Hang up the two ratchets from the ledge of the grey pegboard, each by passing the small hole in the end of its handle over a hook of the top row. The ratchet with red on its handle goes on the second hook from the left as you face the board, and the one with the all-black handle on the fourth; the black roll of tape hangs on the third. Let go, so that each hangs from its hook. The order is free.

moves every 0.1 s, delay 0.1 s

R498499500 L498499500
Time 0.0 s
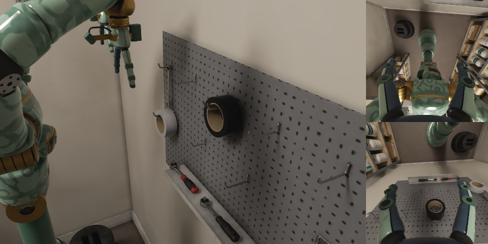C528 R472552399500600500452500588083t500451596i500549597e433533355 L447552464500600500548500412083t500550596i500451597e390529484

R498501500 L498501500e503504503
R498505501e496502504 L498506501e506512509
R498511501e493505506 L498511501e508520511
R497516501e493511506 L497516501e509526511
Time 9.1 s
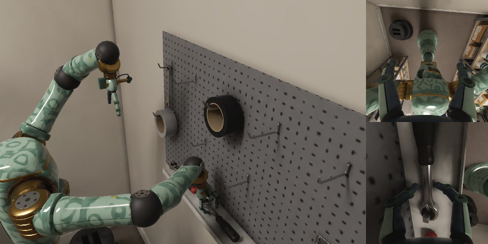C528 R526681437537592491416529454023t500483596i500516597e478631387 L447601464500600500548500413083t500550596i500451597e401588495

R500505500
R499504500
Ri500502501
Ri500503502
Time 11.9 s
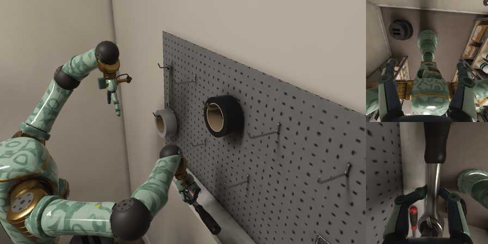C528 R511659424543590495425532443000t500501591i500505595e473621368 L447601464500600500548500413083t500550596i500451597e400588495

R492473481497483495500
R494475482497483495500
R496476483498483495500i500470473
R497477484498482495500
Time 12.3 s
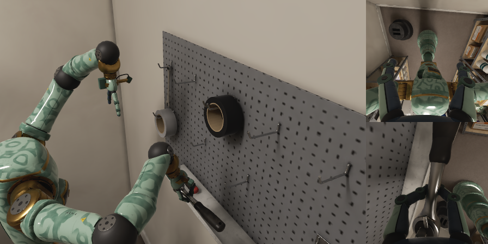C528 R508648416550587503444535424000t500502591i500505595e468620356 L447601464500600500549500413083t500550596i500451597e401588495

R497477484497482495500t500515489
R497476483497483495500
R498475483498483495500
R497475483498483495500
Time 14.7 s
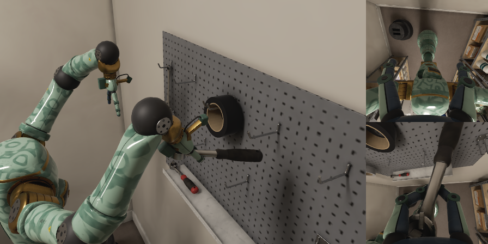C528 R510588382548573548549524416000t500502591i500505595e457609347 L447601464500600500548500413083t500550596i500451597e401588495

hold
R497498502
hold
hold
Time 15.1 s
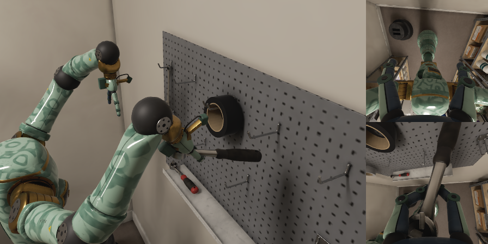C528 R510588382548573548549524416000t500502591i500505595e457609347 L447601464500600500549500413083t500550596i500451597e401588495

hold
R496504502500504500500
R495509505500508500500
R494513507500512499500
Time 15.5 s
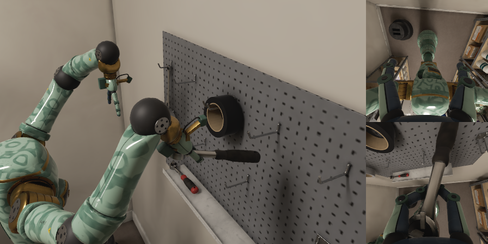C528 R510590383550574546545524414000t500502591i500505595e457609347 L447601464500600500549500413083t500550596i500451597e401588495

R492515508500515499500
R492517509500516500500
R492517509500517500500
R492517509500517500500
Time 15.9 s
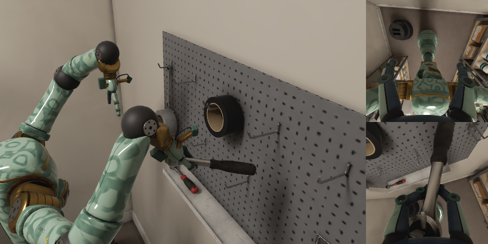C528 R508597386559573534525524406000t500502591i500505595e456614343 L447601464500600500548500413083t500550596i500451597e401588495

R493517509500516500500
R493518509500516500500
R493519510500516500500
R493520511500516500500
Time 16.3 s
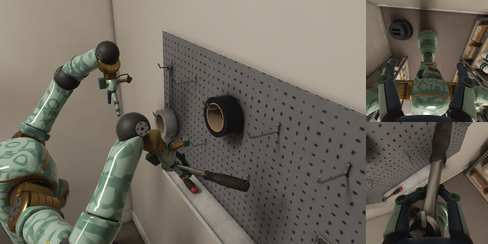C528 R506606389565573519501524403000t500502591i500505595e456617341 L447601464500600500549500413083t500550596i500451597e401588495

R494522513500516500500
R495524515500517500500i500470473e504497505
R497527516500517500500
R498530518500516500500
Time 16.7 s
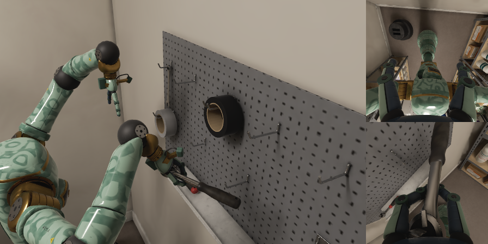C528 R504616395568573502477524406000t500502591i500505595e457617343 L447601464500600500548500413083t500550596i500451597e401588495

R499533521500516500500
R500534523500515500500
R501535523500513500500
R503535523500511500500
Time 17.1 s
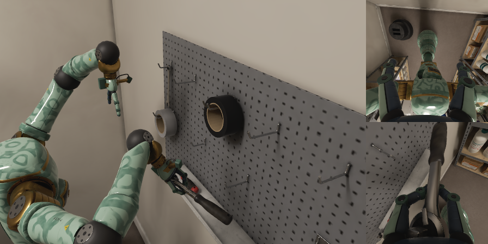C528 R505631404567573486456524413000t500502591i500505595e462617349 L447601464500600500549500413083t500550596i500451597e401588495

R504535523500510500500
R504533524501509500500
R505532524501508500500t500495505i500498501e514502529
R507531523500507500500t500490505
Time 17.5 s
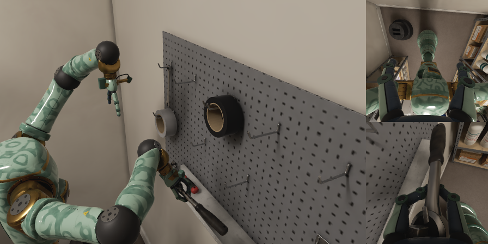C528 R507647414564574477444524421000t500502591i500505595e469618360 L447601464500600500549500413083t500550596i500451597e401588495

R509529522500507500500i500497501
R512527522500506500500t500501500i500492497
R514524521500505500500t500515492i500478486
R517520520500504500500t500525483i500469473
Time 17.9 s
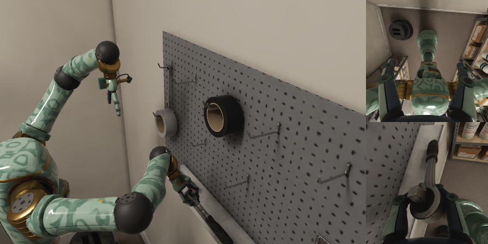C528 R513660423561574471436524427000t500495596i500505597e474621372 L447601464500600500549500413083t500550596i500451597e401588495

R520516518t500524481i500469468
R523512516500501500500t500522482i500469469
R524508515t500521483
R521506513t500520485i500468468
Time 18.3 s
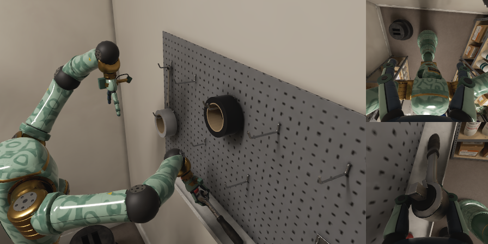C528 R523667431560574469433524429000t500500593i500504596e477625384 L447601464500600500548500413083t500550596i500451597e401588495

R515504509t500517488i500467466
R507501504
R501499501i500467465
hold
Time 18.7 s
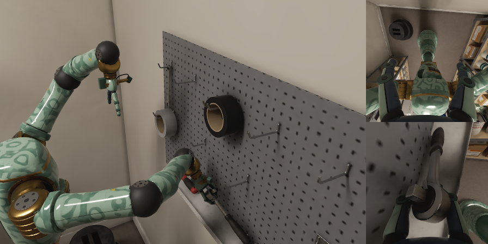C528 R529669434560574469434524429000t500501593i500504597e477627390 L447601465500600500548500413083t500550596i500451597e401588495

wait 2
Ri500467464
hold
R499499499t500516488
Rt500516489
hold
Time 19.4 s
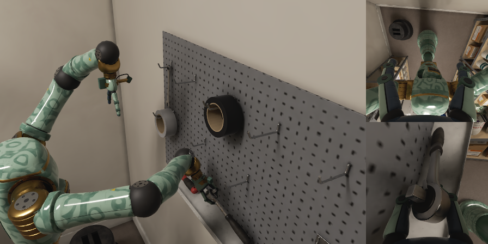C528 R529669434560574469434524429000t500501593i500504596e477627390 L447601465500600500549500413083t500550596i500451597e401588495

hold
R498502499502500501500i500467463
R499506499505501504500
R500510500507502506500
R501513500507502507500
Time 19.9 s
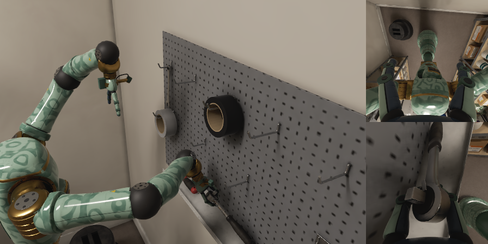C528 R529671434556577472432525431000t500501593i500504596e477628390 L447601465500600500548500413083t500550596i500451597e401588495

R501514500508502507500
R500513499508502507500t500519485i500468468
R500512499506502506500
R500510500505501504500
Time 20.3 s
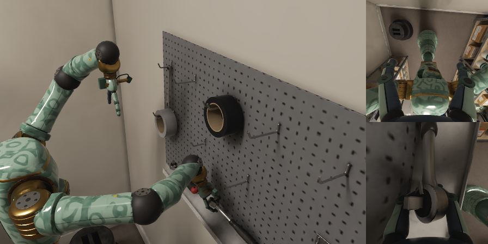C528 R530678434547586479427524436000t500501593i500504597e478632389 L447601465500600500549500413083t500550596i500451597e401588495

R498508500i500467467
R498506499501500501500
R498505499
R498504500
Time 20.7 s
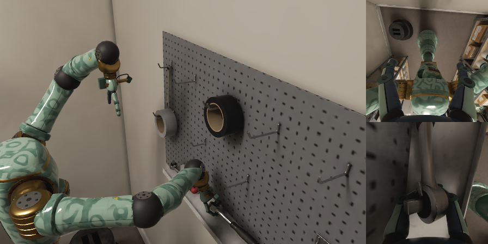C528 R530682434544588482426524437000t500502593i500504597e478634388 L447601464500600500548500413083t500550596i500451597e401588495

hold
hold
hold
R497499499501500498500t500510494i500479487
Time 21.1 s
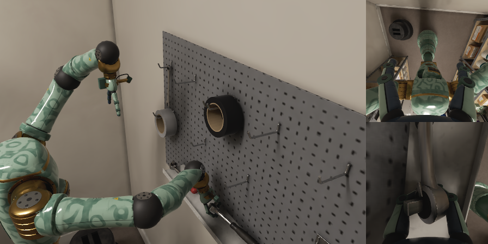C528 R530683434544588482426524437000t500501593i500504597e478635389 L447601464500600500548500413083t500550596i500451597e401588495

R496499499503500497500t500501500i500499500
R496498498503500497500t500498500i500502500
R496499497503500497500t500497500i500504500
R497499498502500497500t500490500i500511499
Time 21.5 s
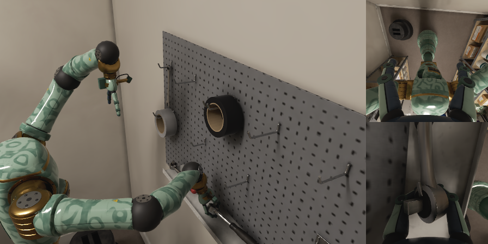C528 R530683434548587485427529438000t500498594i500506597e478635386 L447601464500600500548500413083t500550596i500451597e400588495

R497498498502500498500t500473501i500525498
R497498498502500498500t500468500i500529498
R497498499502500498500t500474499i500528498
Rt500493500i500524498
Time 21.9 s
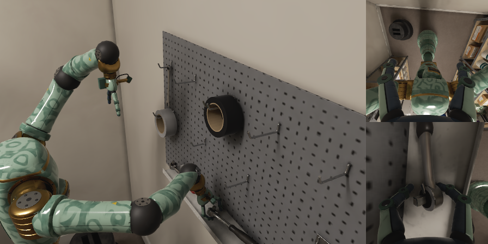C528 R529682433551585488428534439039t500471595i500521595e478634383 L447601464500600500549500413083t500550596i500451597e401588495

Rt500503501i500521498
R498501499t500506502i500519499
R498501499t500504501
R498501499i500517500
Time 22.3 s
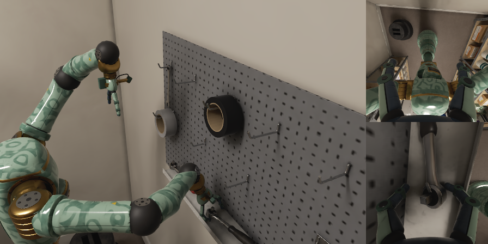C528 R529681433551585488428535439048t500470596i500529594e478634383 L447601465500600500549500413083t500550596i500451597e401588495

R498501499i500516501
R498501499
hold
Ri500514500
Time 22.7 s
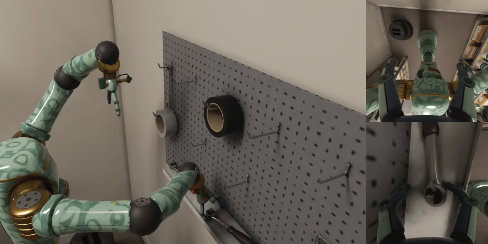C528 R529681433551585488428535439048t500471596i500530595e478634383 L447601465500600500548500413083t500550596i500451597e401588495

R499502498i500514500
Ri500514501
Ri500513501
Rt500506500i500501502
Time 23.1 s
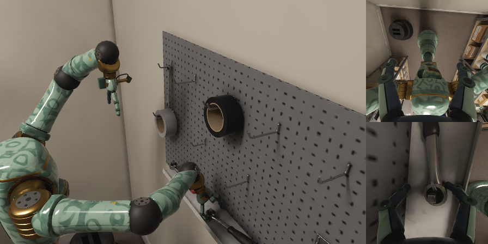C528 R529681433551585488428534439048t500471596i500530597e478634383 L447601465500600500549500413083t500550596i500451597e401588495

R500501496t500505500i500498500
R502500494500499501500t500512498i500482497
R504497491t500521493i500466487
R503495490501499502500t500529487i500459477
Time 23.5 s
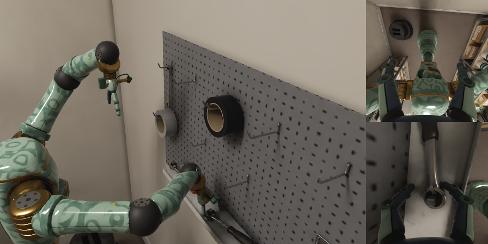C528 R530681432550586488428533439031t500480596i500522596e478634382 L447601465500600500548500413083t500550596i500451597e401588495

R501495491501498502500t500521489i500469480
R502498491t500489506i500515508
R502500491500499501500t500488506
R501502491500499502500
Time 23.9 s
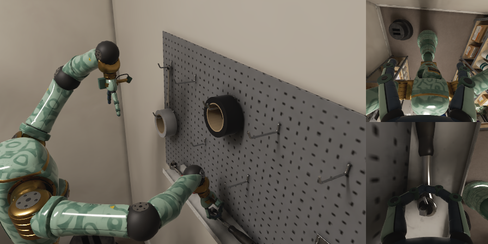C528 R531680427548587490429532438002t500491593i500504592e477634379 L447601464500600500549500413083t500550596i500451597e401588495

R501503492
R501503493500499501500e499499498
R501505496i500501500
R500505499
